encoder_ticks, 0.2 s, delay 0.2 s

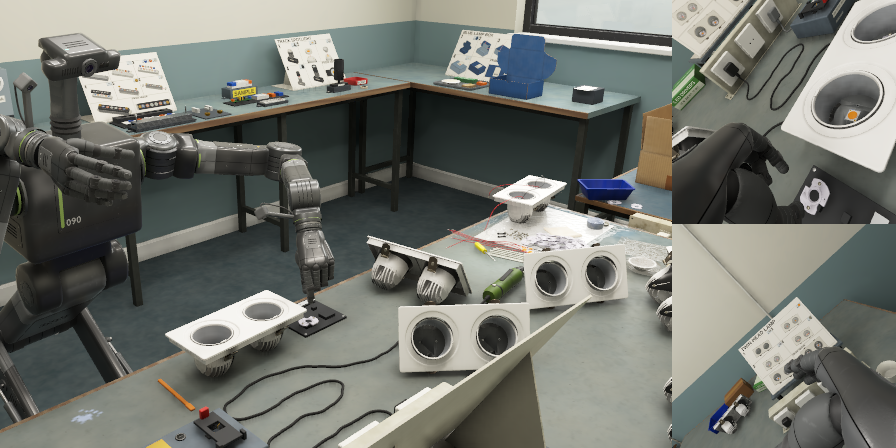R joints 76 29 -14 122 40 -95 109, 530 -152 1241, 56 80 -21, 81 -58 -4, 96, tips 15 -12 123, 21 106 124, 4 106 125, -13 107 122, -28 104 102. L joints 76 65 -71 105 78 -55 6, 525 270 848, 1 0 -100, -83 55 -1, 20, tips 15 -23 124, 15 -71 125, 6 -44 74, -10 -40 66, -21 -39 60. Torso joints 210. Base. Camera 1499 -721 1572, -62 69 -37, 74 67 1
2911,2372,1888,3431,2507,973,3294,96,15,-12,123,21,106,124,4,106,125,-13,107,122,-28,104,102,2915,2787,1242,3241,2934,1423,2114,20,15,-23,124,15,-71,125,6,-44,74,-10,-40,66,-21,-39,60,210,0,0,2048

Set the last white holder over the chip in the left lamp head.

2910,2372,1888,3431,2507,973,3293,96,15,-12,123,21,106,124,4,106,125,-13,107,122,-28,104,102,2888,2782,1230,3235,2912,1455,2116,20,15,-22,124,15,-71,125,6,-44,74,-10,-40,66,-21,-39,59,210,0,0,2048
